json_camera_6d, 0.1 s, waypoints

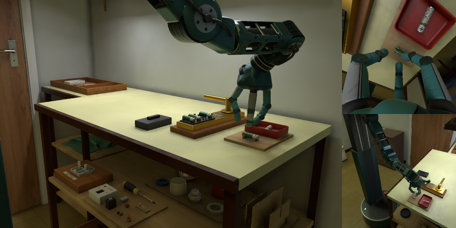R 223 17 847, -5 95 30, 70 24 -67, 30, tips 0 -37 153, 14 8 152, -14 8 152. Base. Camera 288, 0 -97 -24
{"arm": {"position": [0.223, 0.017, 0.847], "rotation": [0.714, -0.175, 0.678, 0.699, 0.243, -0.673], "gripper": 0.030, "thumb": [0.000, -0.037, 0.153], "index": [0.014, 0.008, 0.152], "middle": [-0.014, 0.008, 0.152]}, "base": [0.000, 0.000, 0.000]}

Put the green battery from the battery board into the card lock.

{"arm": {"position": [0.222, 0.046, 0.853], "rotation": [0.677, -0.267, 0.686, 0.736, 0.231, -0.637], "gripper": 0.030, "thumb": [0.000, -0.037, 0.153], "index": [0.015, 0.009, 0.152], "middle": [-0.014, 0.009, 0.152]}, "base": [0.000, 0.000, 0.000]}
